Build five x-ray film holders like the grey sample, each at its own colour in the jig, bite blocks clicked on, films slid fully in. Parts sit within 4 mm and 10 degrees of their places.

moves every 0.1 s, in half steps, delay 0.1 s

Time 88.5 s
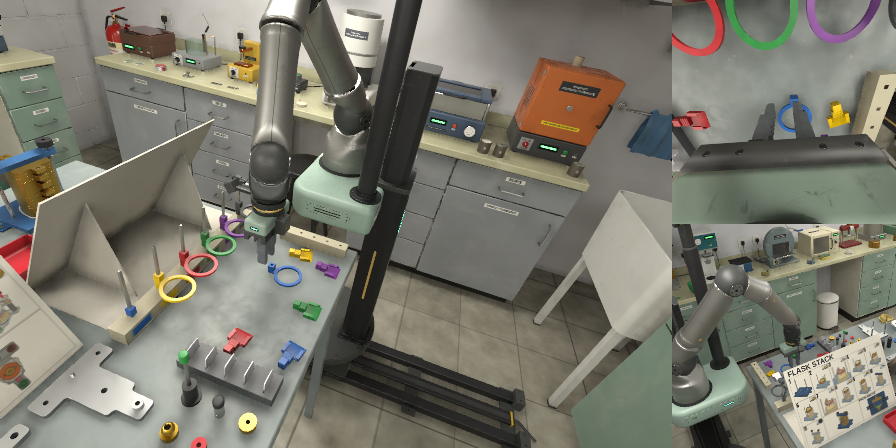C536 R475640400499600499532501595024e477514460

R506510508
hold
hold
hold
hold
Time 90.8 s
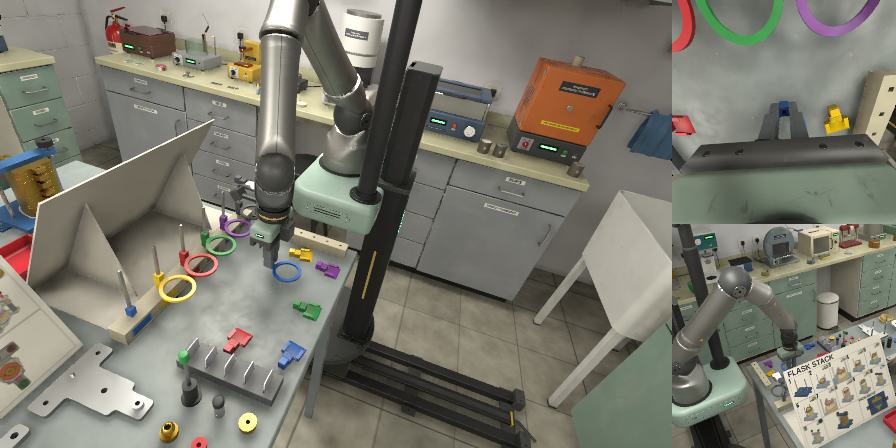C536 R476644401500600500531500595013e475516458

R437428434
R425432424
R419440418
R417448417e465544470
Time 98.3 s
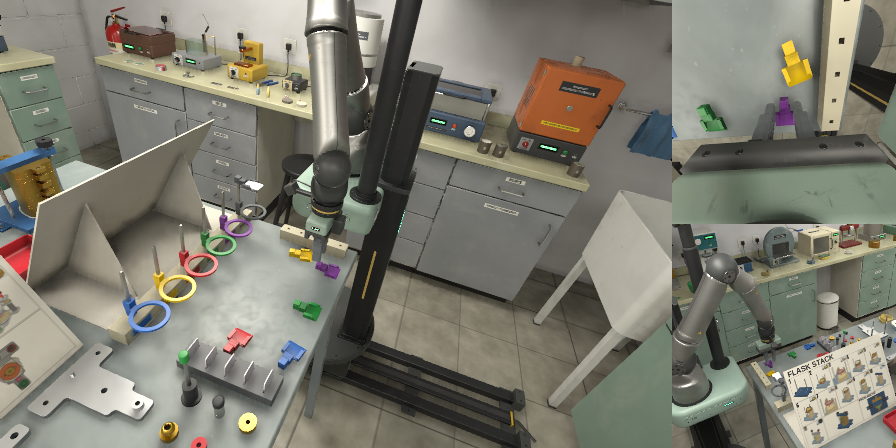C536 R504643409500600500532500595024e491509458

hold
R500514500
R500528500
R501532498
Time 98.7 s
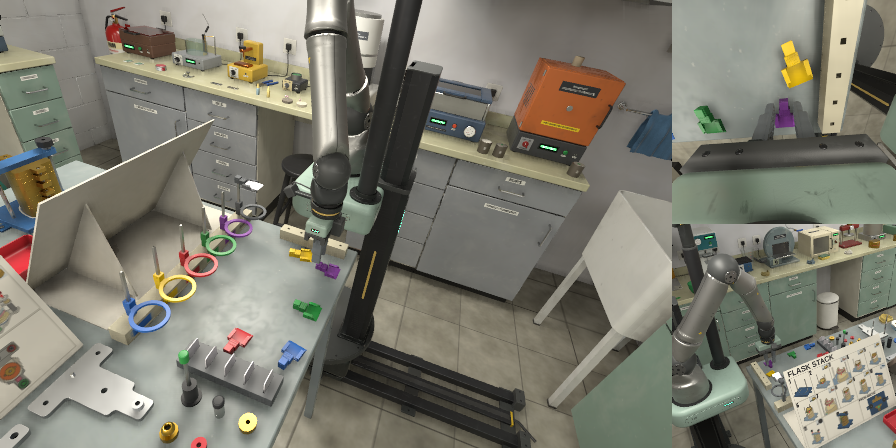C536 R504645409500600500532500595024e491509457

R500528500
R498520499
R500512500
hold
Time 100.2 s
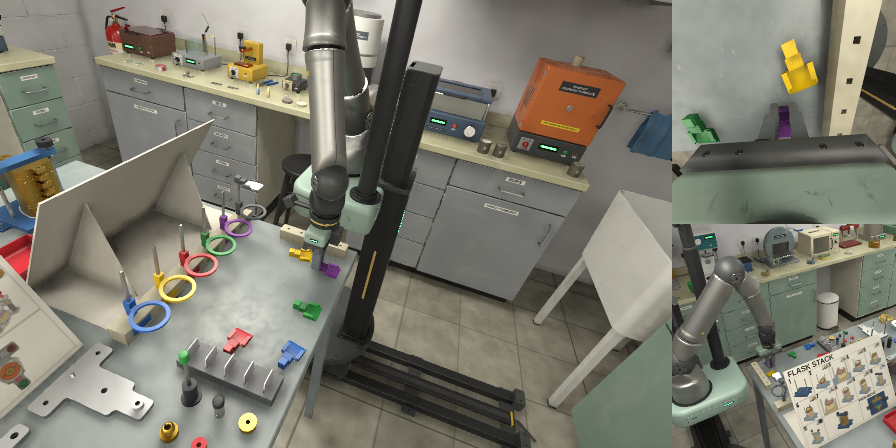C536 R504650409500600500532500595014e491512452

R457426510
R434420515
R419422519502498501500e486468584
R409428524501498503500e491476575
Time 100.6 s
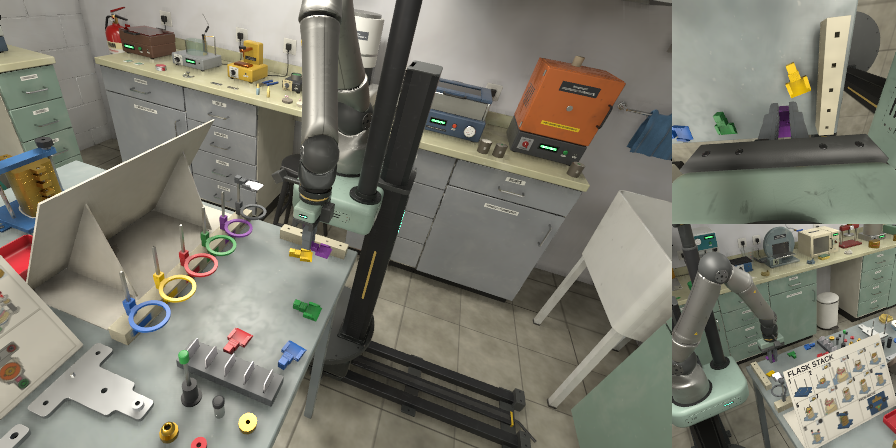C536 R494635411500600500532500595014e489504467

R402436524501500503500
R398444525501500503500
R395452526
R395460528501500503500
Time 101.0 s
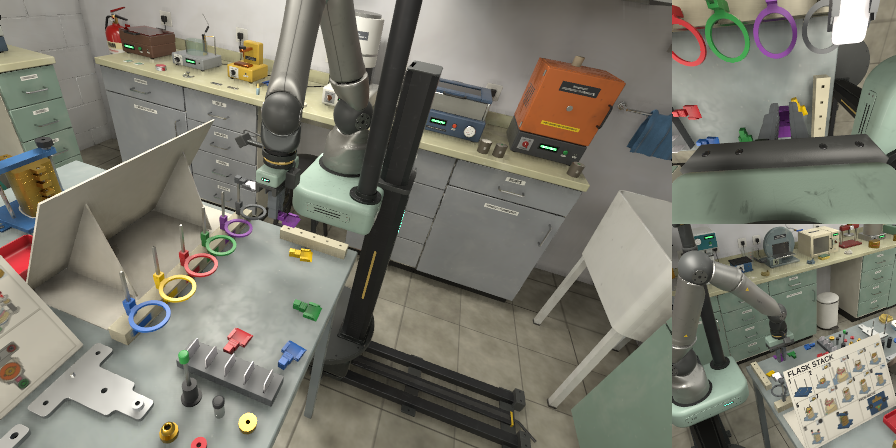C536 R473620417498600500531500595014e488500482

R397470528
R410484526
R428494522501500503500
R452500514
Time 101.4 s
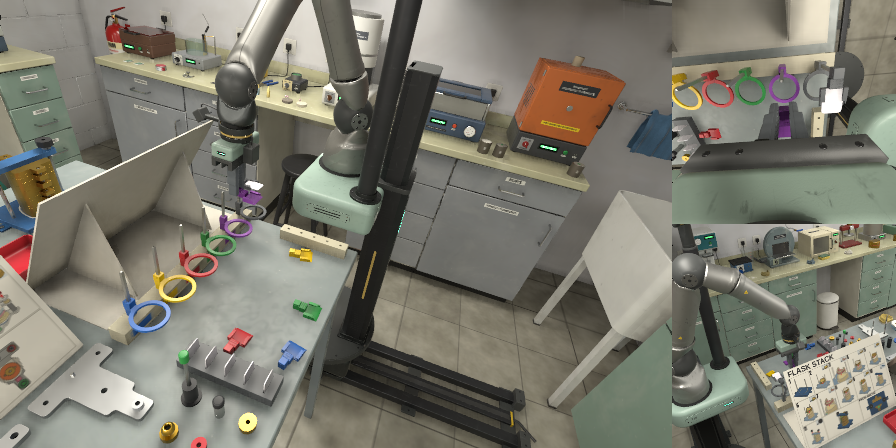C536 R451613423498600501531500595014e485500487

R472502508
R487502502
hold
R500500500
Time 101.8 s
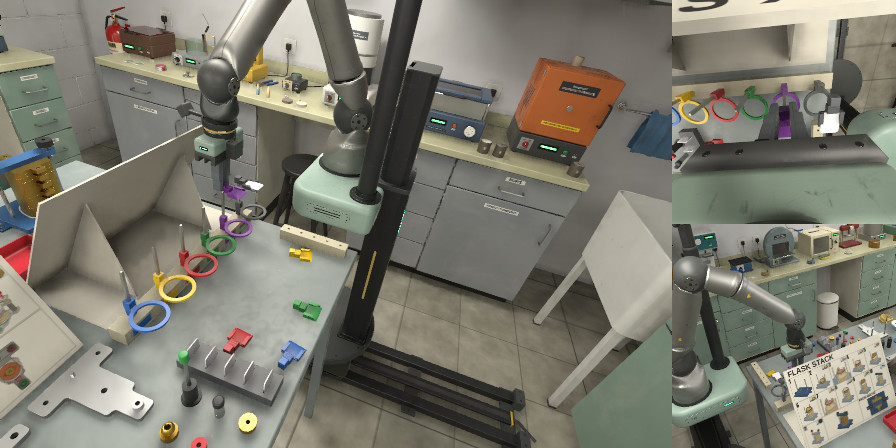C536 R444613425496600501531500595014e482501488

hold
hold
R500504500
R500506500
R500510500
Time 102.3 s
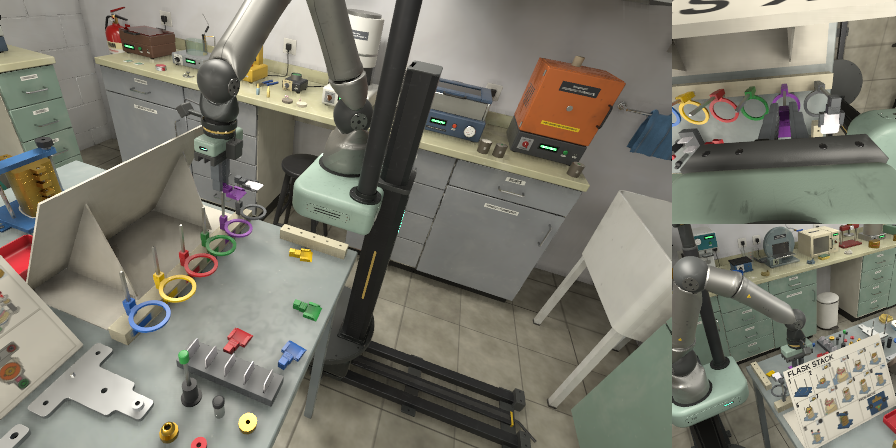C536 R443614425496600501531500595014e482501488

R500514500
R500510500
hold
hold
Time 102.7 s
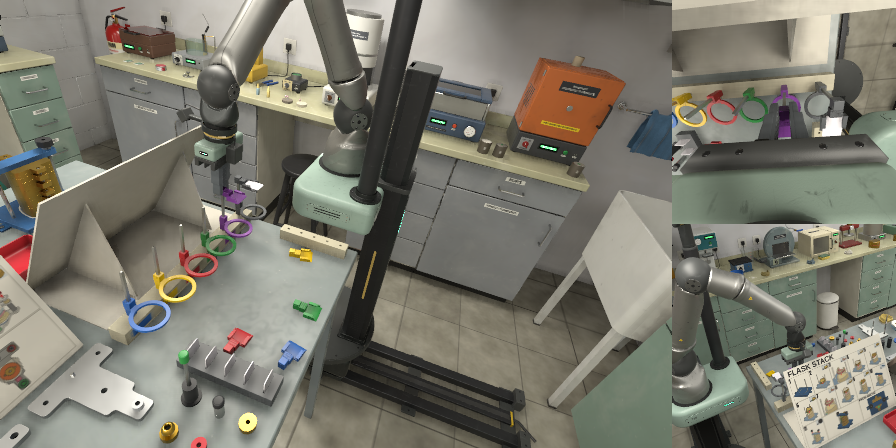C536 R444616425496600501531500595014e480502487

R500506500
R499512502498500499500
R499516502
R500516500500502500500
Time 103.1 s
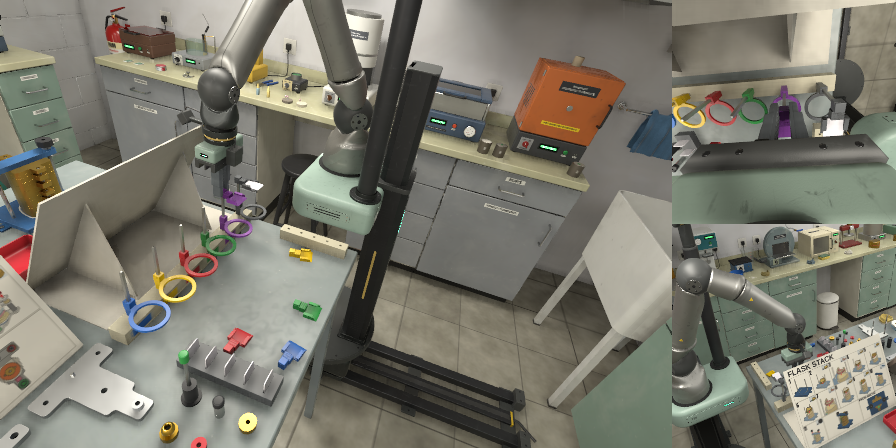C536 R443618426497600501531501595014e480502487

R500520500
R499522502
R499522502
R499520502
R501512503
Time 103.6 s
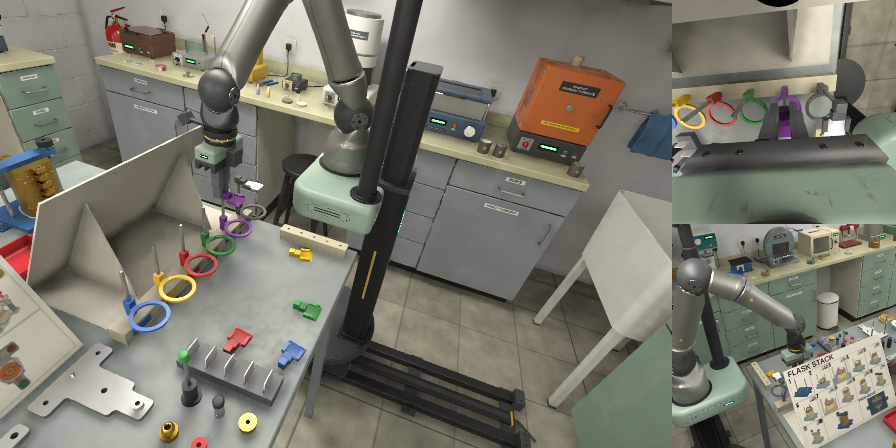C536 R443618425496600500532501595014e479502486

R501504503
R501496503
R502490501
R502490501
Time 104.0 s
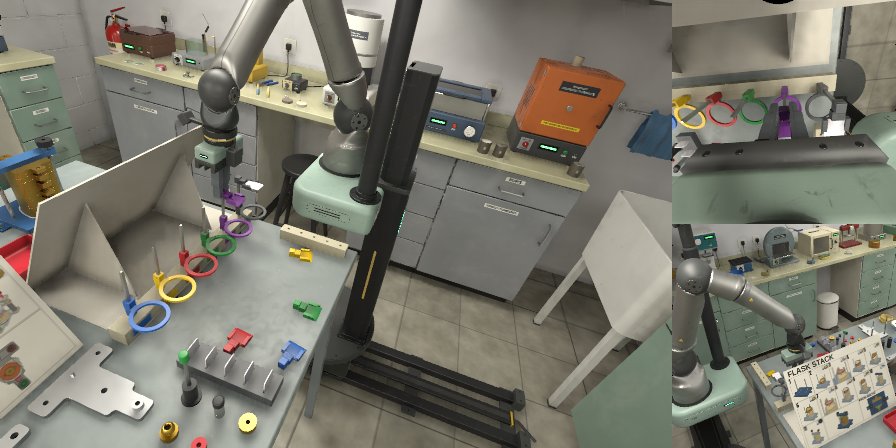C536 R443618426496600500532501595014e480502487

hold
R500498500
hold
hold
hold
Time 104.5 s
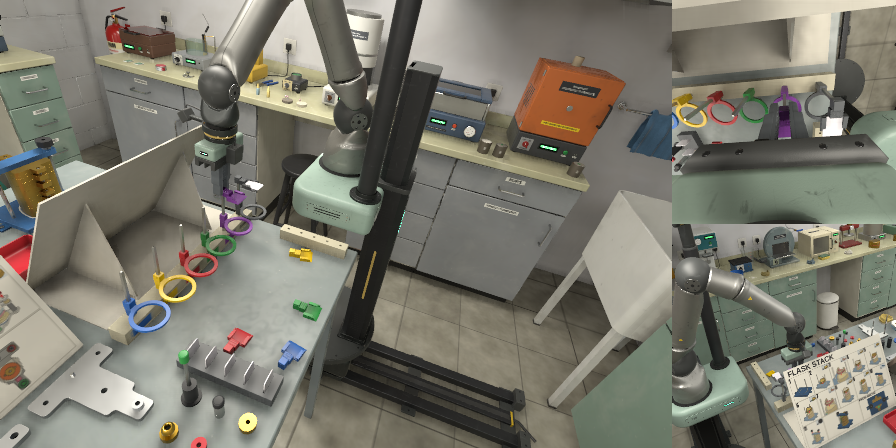C536 R444616426496600501532501595014e481502487

R500504500
R500508500
R500508500
hold
hold
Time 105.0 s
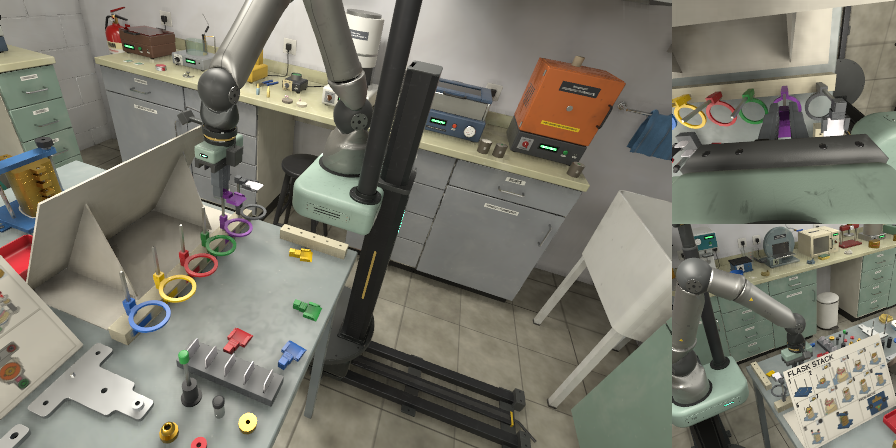C536 R443618425496600501532500595014e480502487

R500500500500500500513
hold
hold
hold
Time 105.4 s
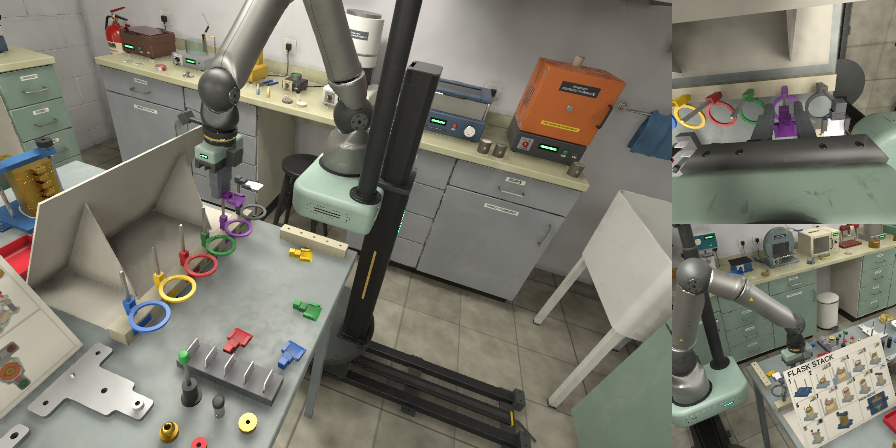C536 R443618426496600501532500595027e480502487

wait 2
R504486499
R512468495
R528446484
R544436472501500498500
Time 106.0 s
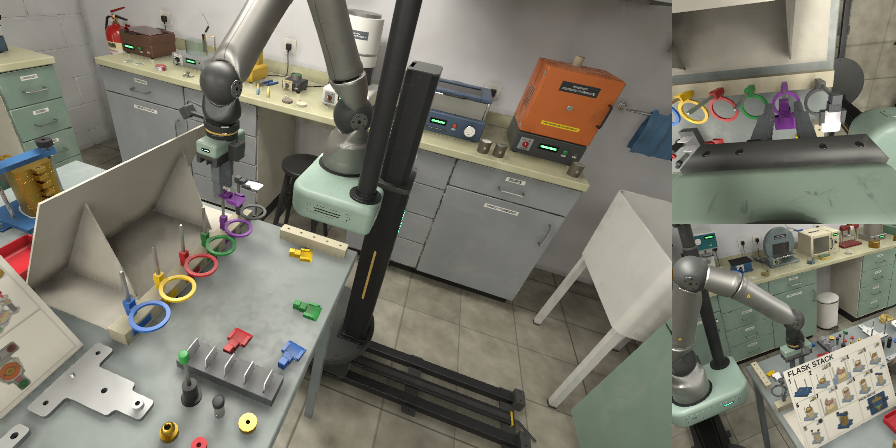C536 R445613425496600501532500595027e482501487

R561448452
R572476439e509500484
R578510426499498497500
R579536422
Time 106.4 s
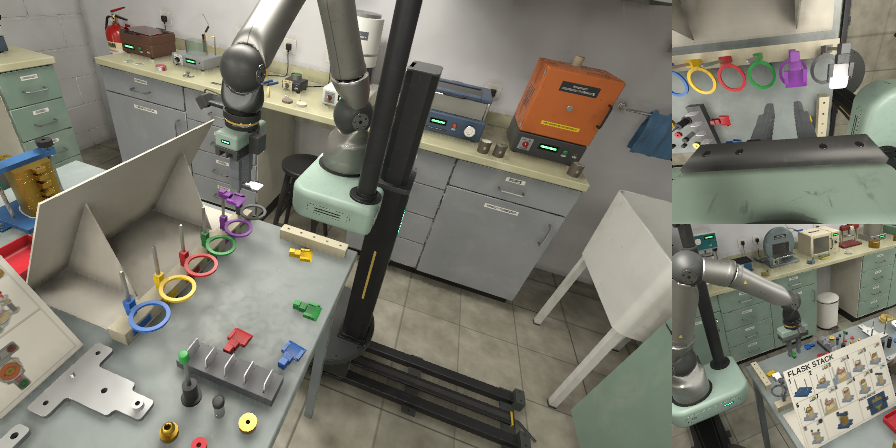C536 R460604413497600501532500595027e489498486

R575554423
R569566425499500497500
R566574430
R561580431499498497500
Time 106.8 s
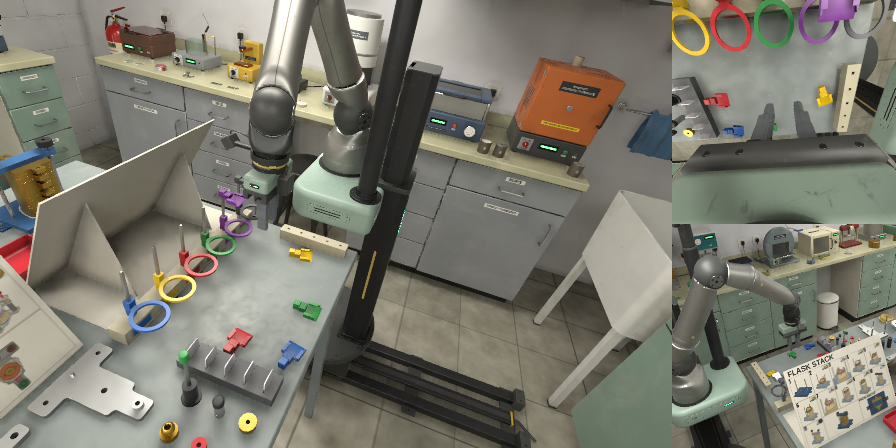C536 R476617396499600500531500595027e483505472

R560582435
R554580441
R545570451
R535558463498500499500
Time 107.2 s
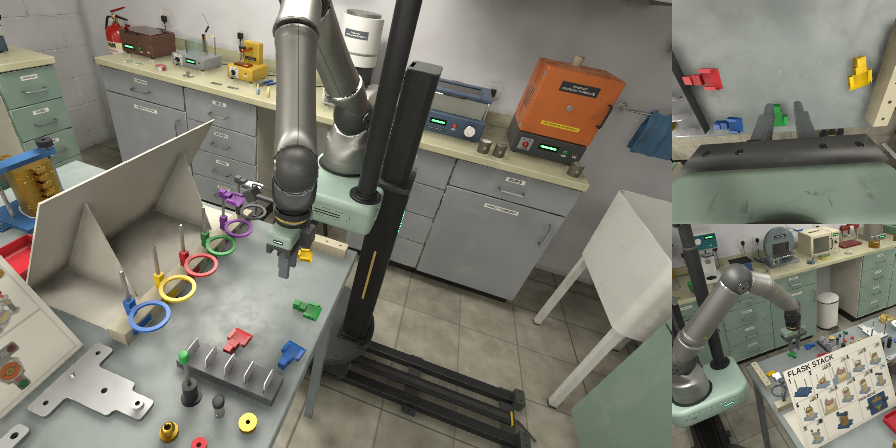C536 R489635382500600501531500595027e481516453

R524540476
R513524485
R506510494
hold
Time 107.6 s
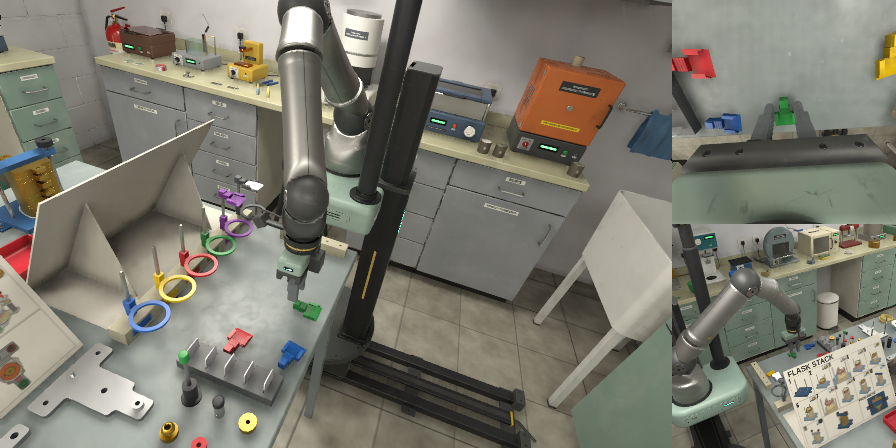C536 R493643377500600500531500595027e482523444

hold
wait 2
R500514500
R500528500e492516487
R500534500e492520485
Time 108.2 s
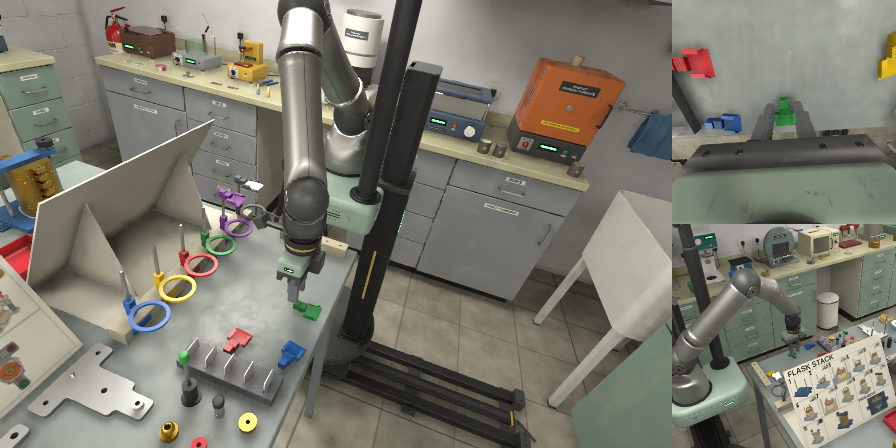C536 R493644377500600500531500595027e482524443

R499530502e496518486
R500522500
R500512500
hold
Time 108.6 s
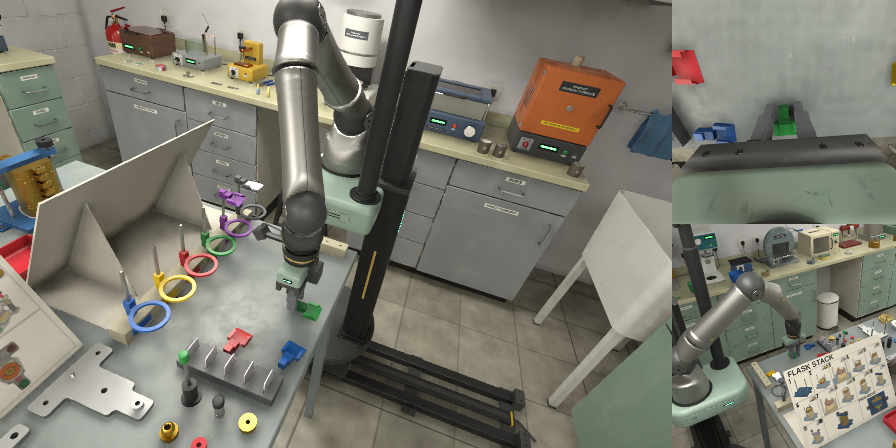C536 R493650377500600500531500595027e481527440

hold
R500500500500500500474
hold
hold
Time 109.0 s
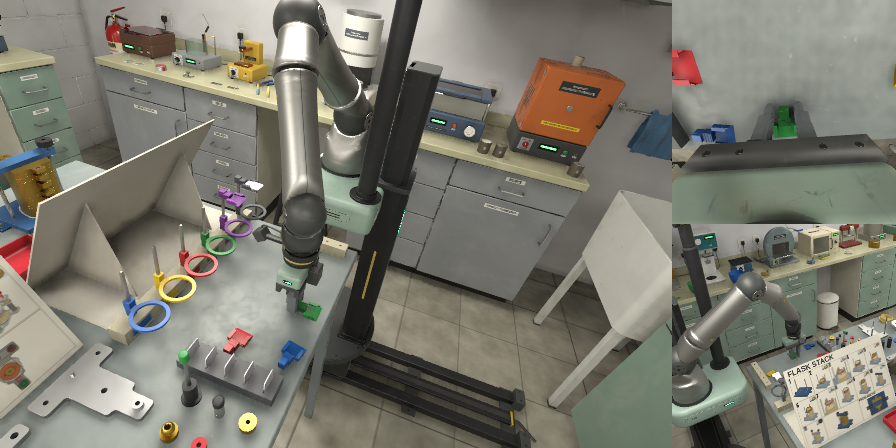C536 R493651377500600500531500595018e481528440

hold
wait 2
R500486500
R495466503
R479442514
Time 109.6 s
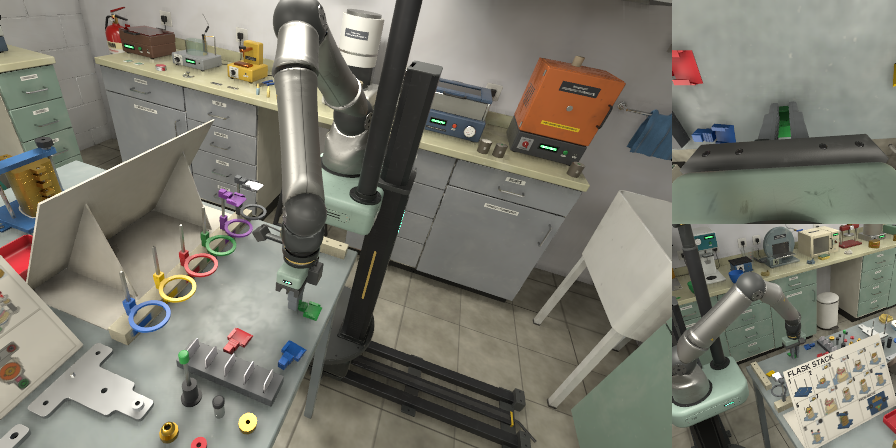C536 R493650377500600500531500595014e481527441

R461426525
R442420538502500501500
R427422546
R419428552502500501500
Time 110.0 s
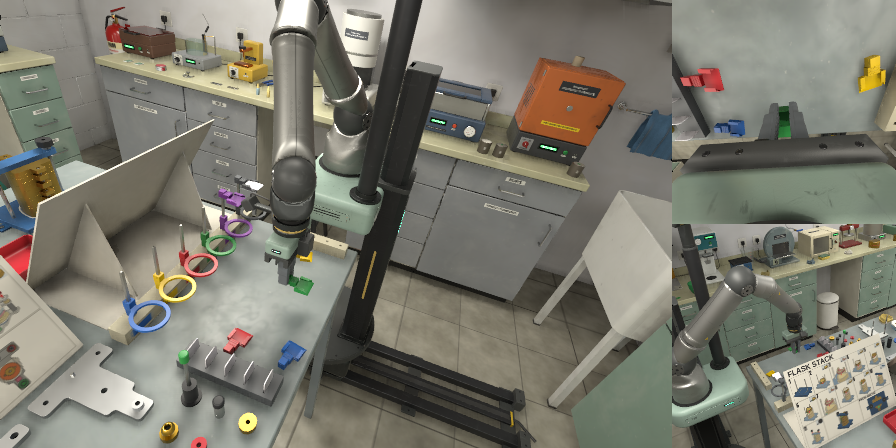C536 R485634383499600500531500595014e480517452

R412436552501500503500e487466569
R409444551e486474565
R404452554501502503500e488480557
R404462554
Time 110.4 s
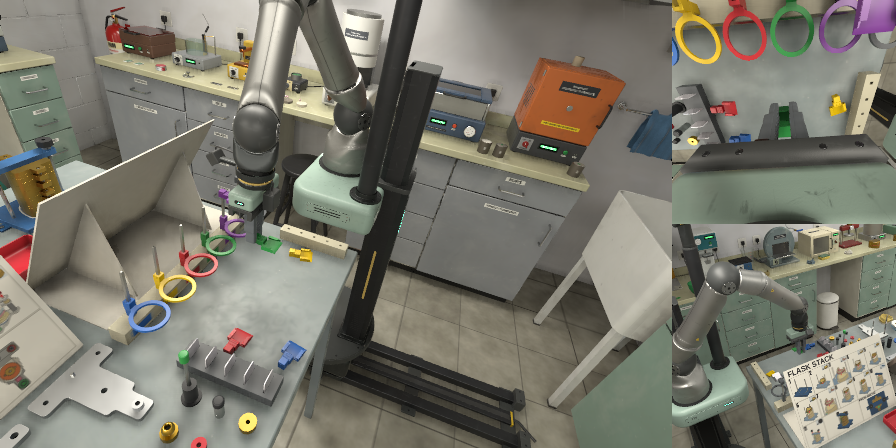C536 R466620394498600500531500595014e477509468

R405472548502500501500
R415482538
R430492530
R452500520
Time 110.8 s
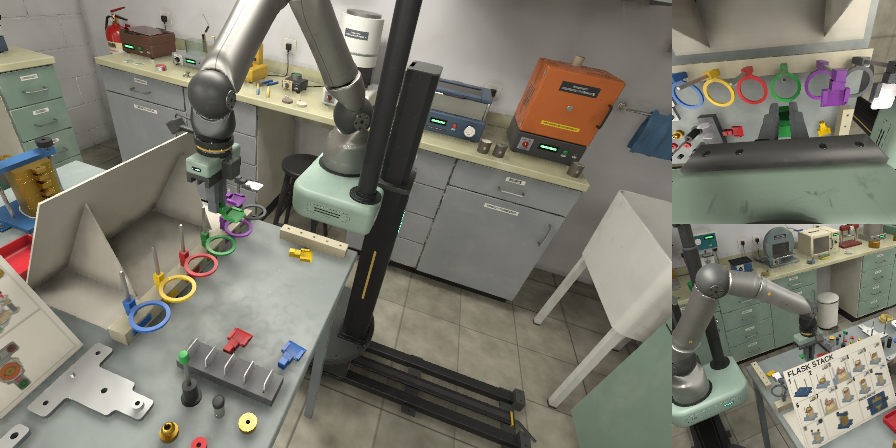C536 R445613405498600501531500595014e474508477

R472504510
R486502504501500503500
hold
hold
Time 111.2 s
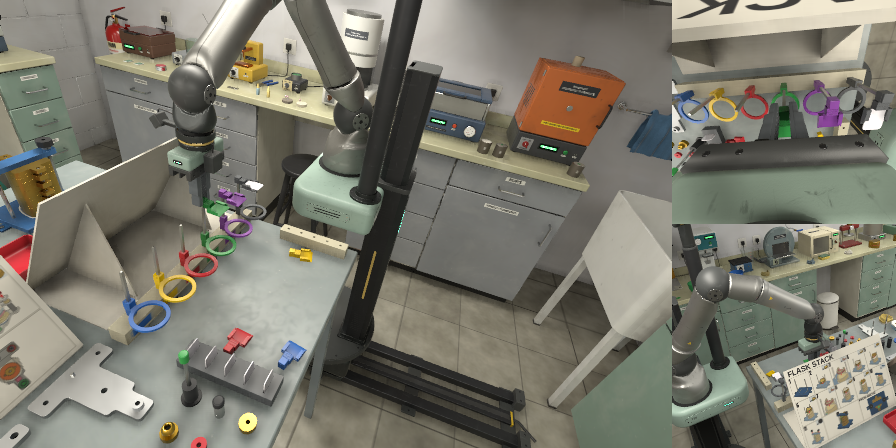C536 R438613408497600502531499595014e471509479

hold
R500504500
R500510500
R498514499
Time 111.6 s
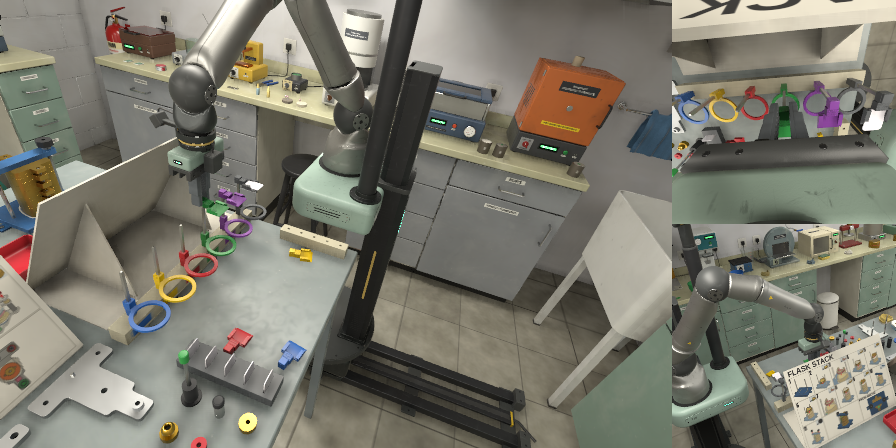C536 R438613408497600502531499595014e471509479

R498514499
R500508500
hold
hold
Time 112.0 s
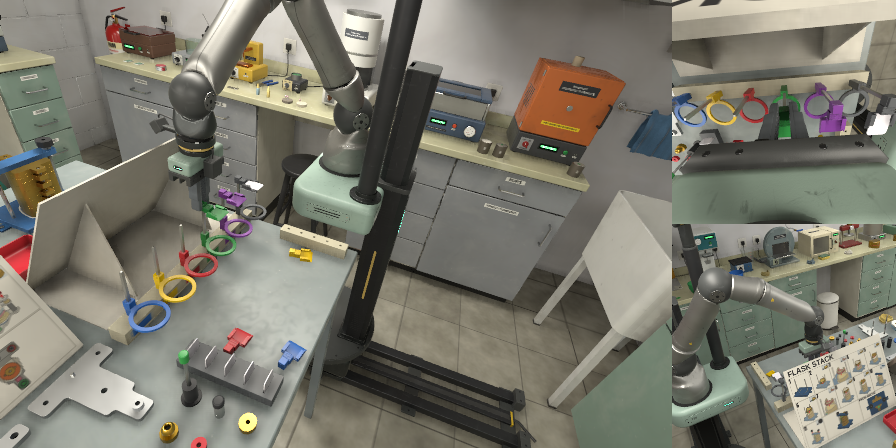C536 R437616408497600502531499595014e470510478

R500506500498500499500
R500512500
R499516502500502500500
R501518503500502500500
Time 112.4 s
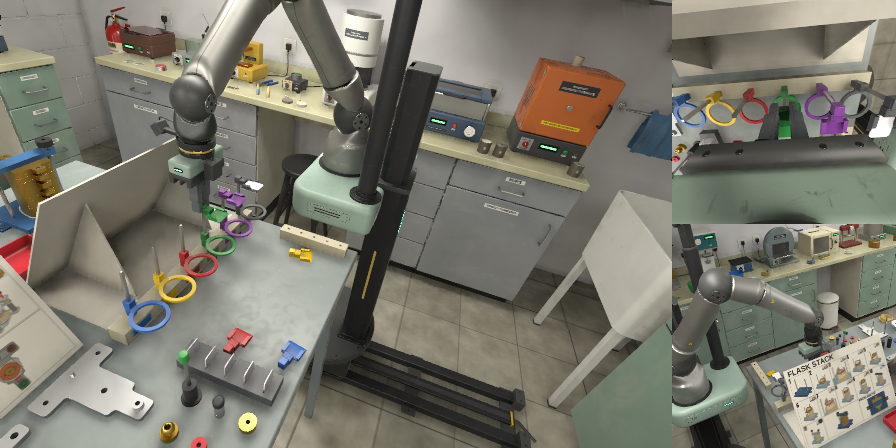C536 R437618408497600501531500595014e470510478

R499520502
R499522502
R500522500
hold
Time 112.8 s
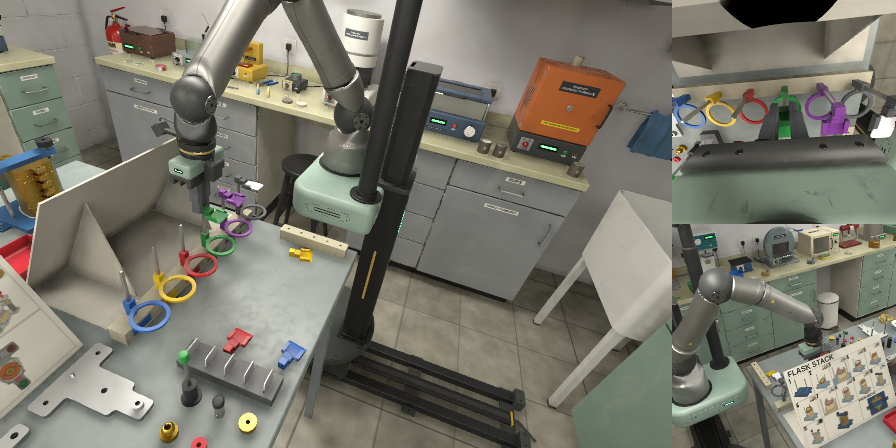C536 R437618408497600500532501595014e469510477

R499514502
R499504502
R501498503
R502490501
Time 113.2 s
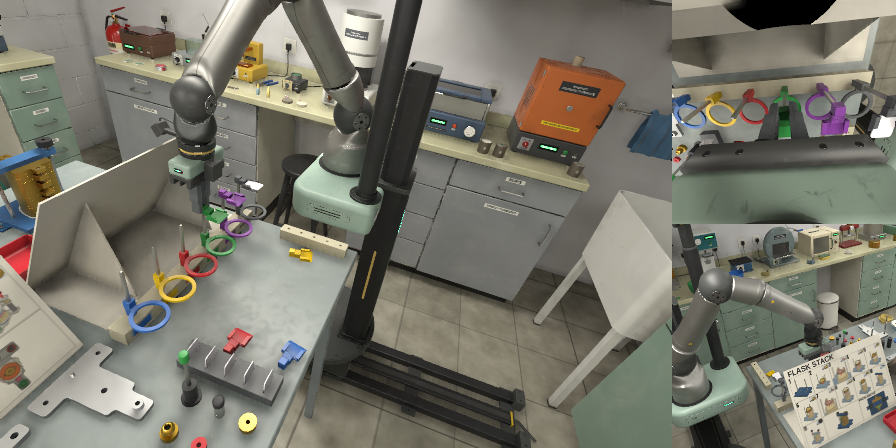C536 R437618408497600500532500595014e470510478

hold
R500494500
hold
hold
hold
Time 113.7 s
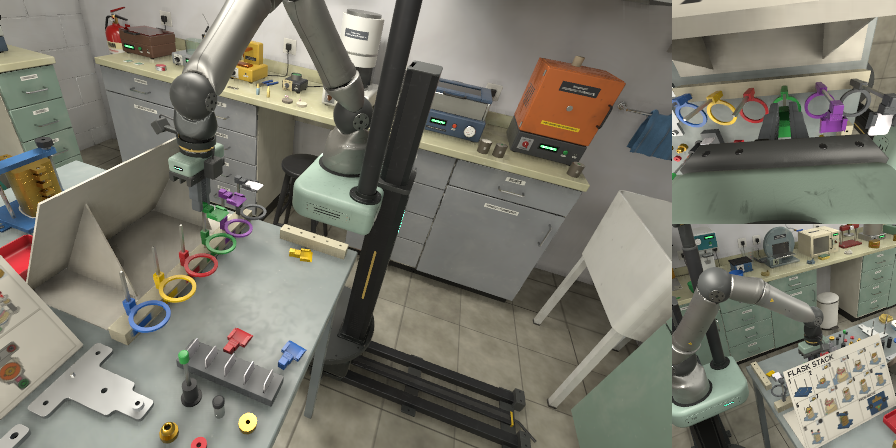C536 R438616408497600501532500595014e470509478

R500504500
R500508500
R500508500
hold
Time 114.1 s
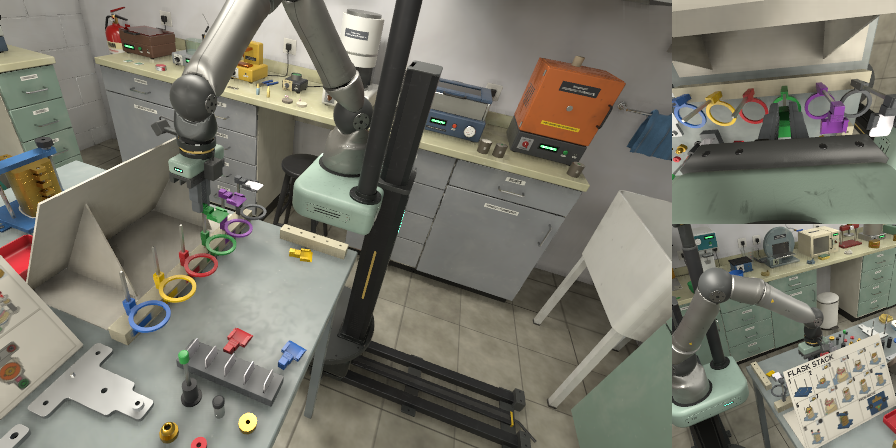C536 R438618408497600501532500595014e470510478

hold
R500500500500500500513
hold
hold
hold
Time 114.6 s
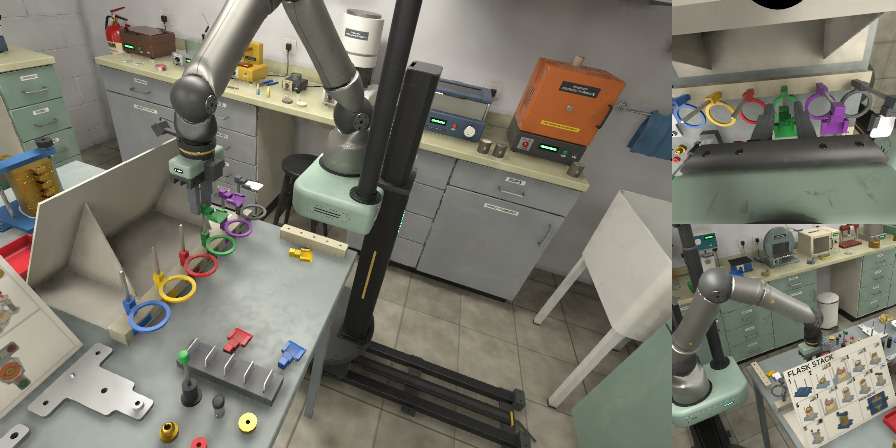C536 R438618408497600501532500595027e470510478

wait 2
R505486497500498500524e500498506
R514470490500494500500
R529464469500486500500
R543470444500472500500
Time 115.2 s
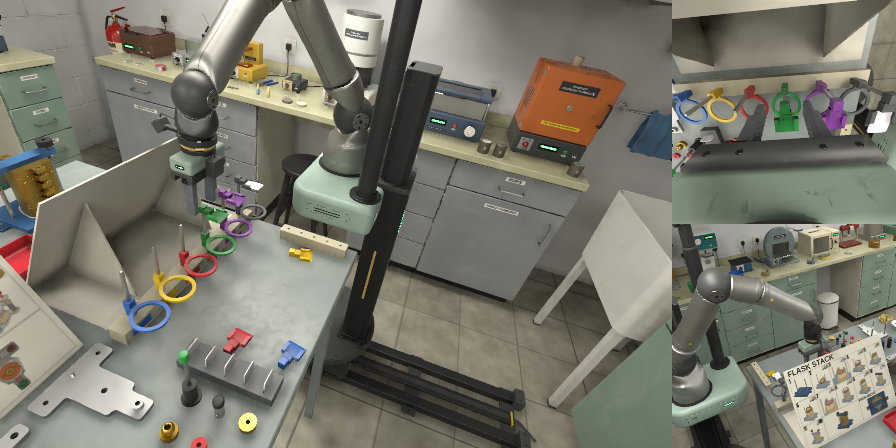C536 R439614407497600501530500595051e471509479

R547492429501456498500
R547514423501444498500
R543530423501436498500
R540536427501432498500
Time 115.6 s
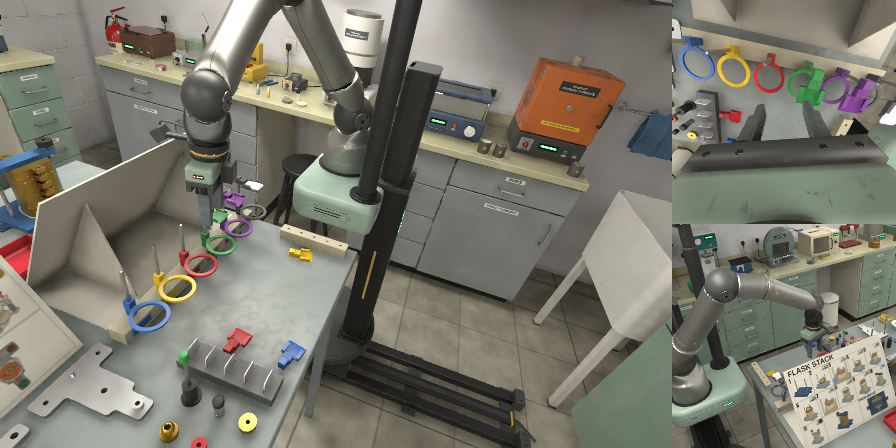C536 R449612393498600500499500600051e470513471

R536542432498432499500
R535546434498432499500e471556451
R533548435500432500500
R530552436501432498500
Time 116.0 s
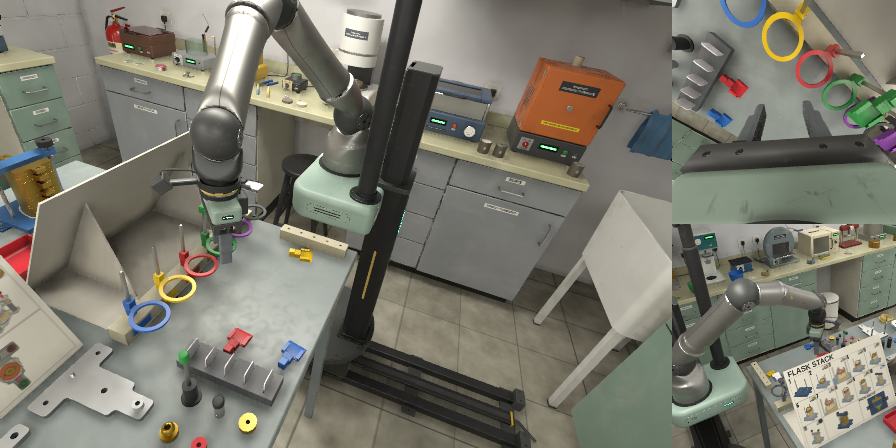C536 R457621377499600499448500586051e463524459

R535556434501436498500
R533560435500444500500
R531560441499460502500
R526554451500474500500
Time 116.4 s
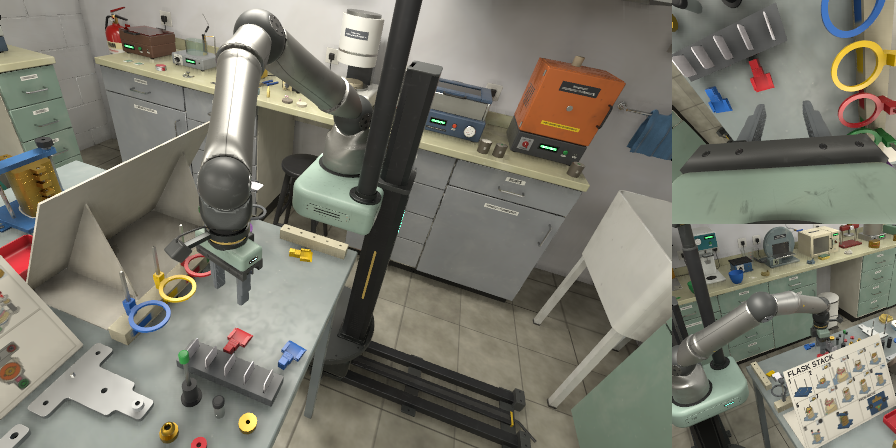C536 R464634362500600500414500551051e461539445

R517540466498486499500
R508526480
R505510491
hold
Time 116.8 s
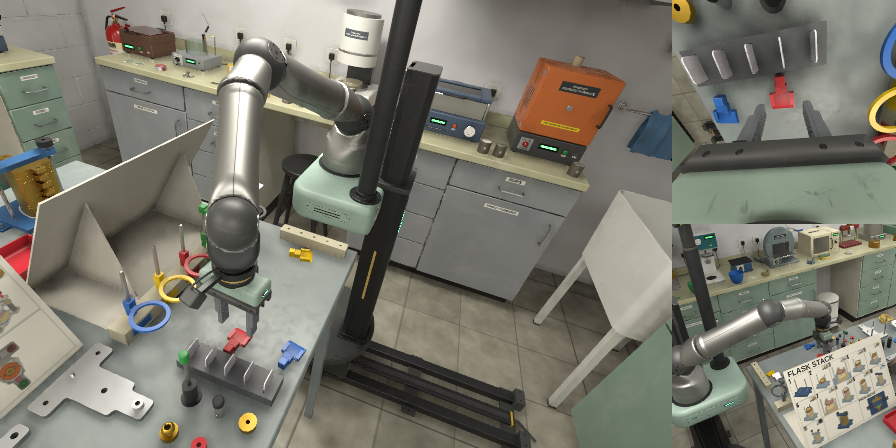C536 R468643354500600500408500540051e463548437

R500500500500500500500
hold
R502504501
R502514501
R501526503
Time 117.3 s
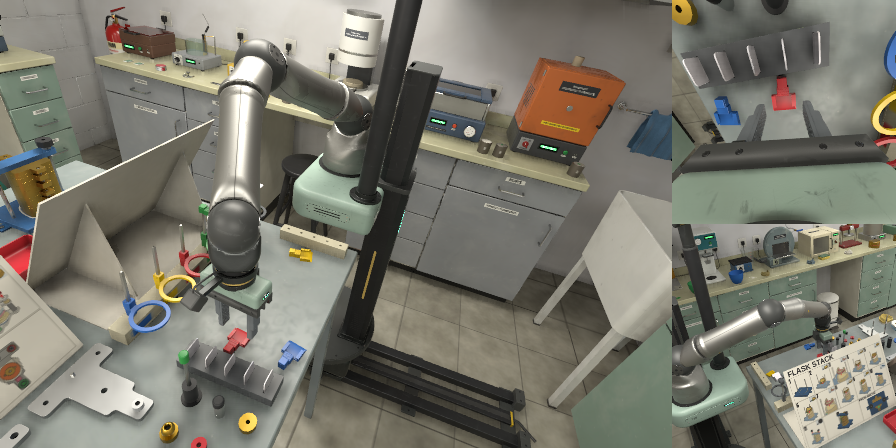C536 R469644354500600500408500540051e463549437

R499532502e493518496
R500530500e494520494
R500522500e497512495
R500514500e499508497
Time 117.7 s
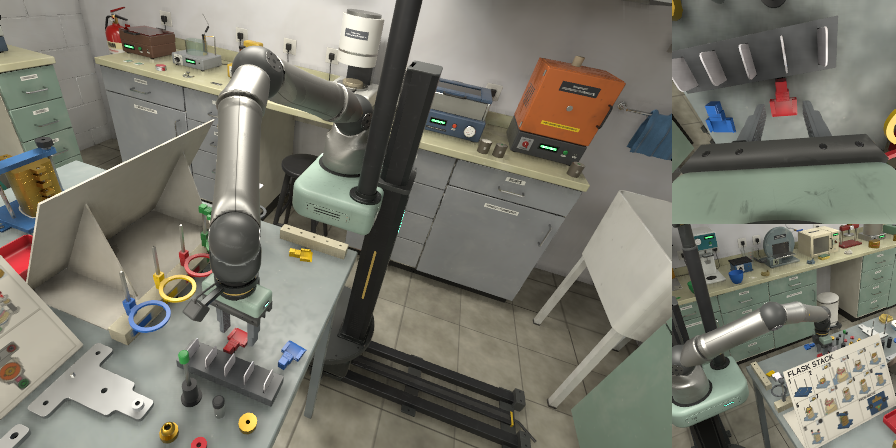C536 R469650354500600500408500540051e462552436

hold
hold
R500498500500500500460
R500500500500500500460
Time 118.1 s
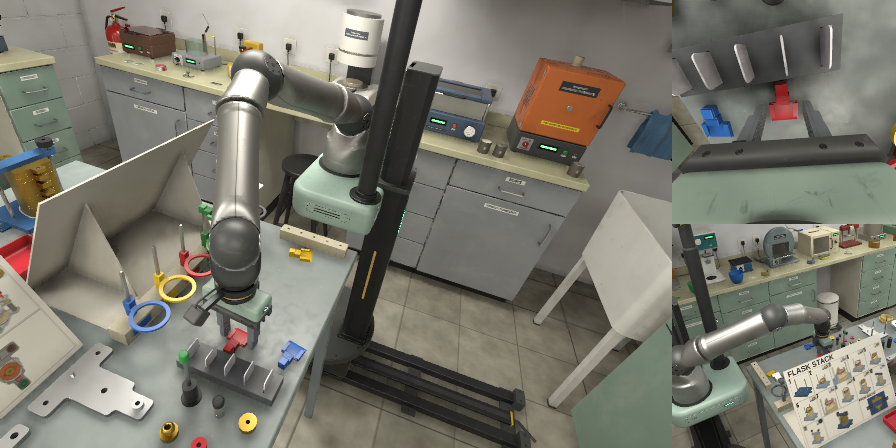C536 R469652354500600500408500540051e462553435

R500500500500500500461
hold
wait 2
R500490500500504500500
R502478501500512500500
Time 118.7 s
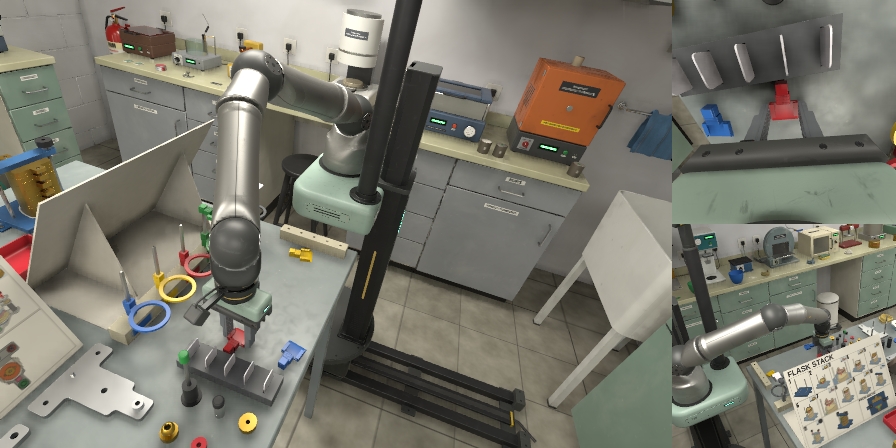C536 R469652354500600500408500540037e462553435

R508470502500532500500
R513472506500552500500
R518486508500566500500
R524502510502570501500
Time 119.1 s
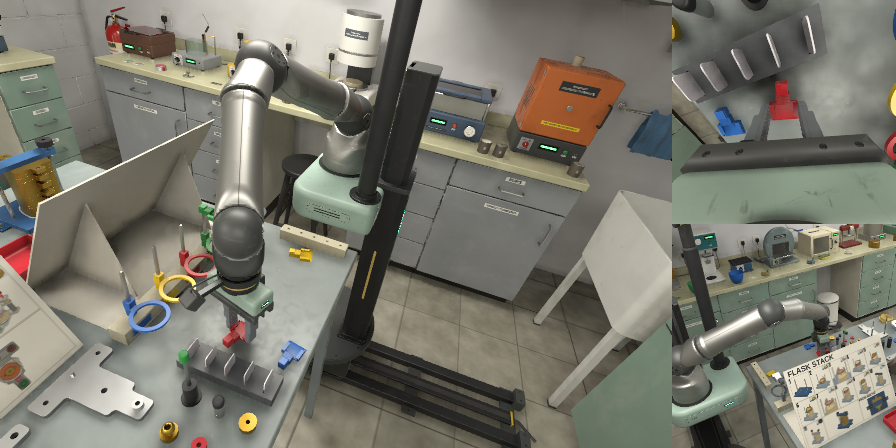C536 R470646355500600500420500561037e464548436

R521516507502560501500e515494492
R515522505500544500500e506502494
R505526504498526499500e504504493
R502520501498510499500
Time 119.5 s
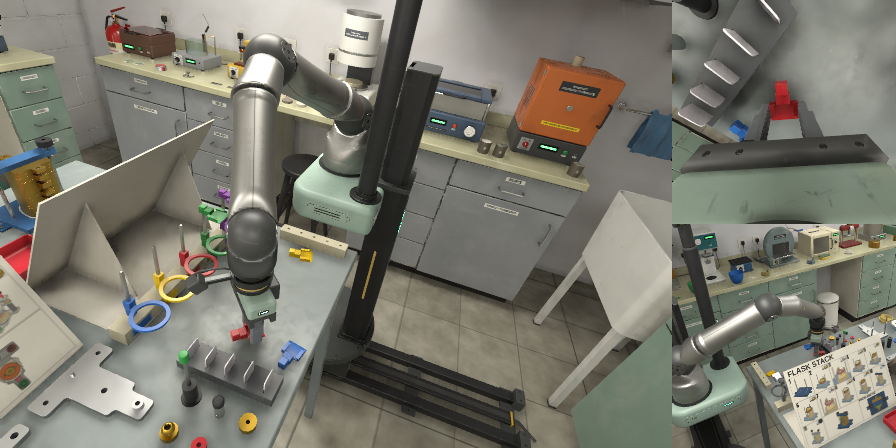C536 R475649356500600500455499589037e468545435

R502512501
R500504500500500500513
hold
hold
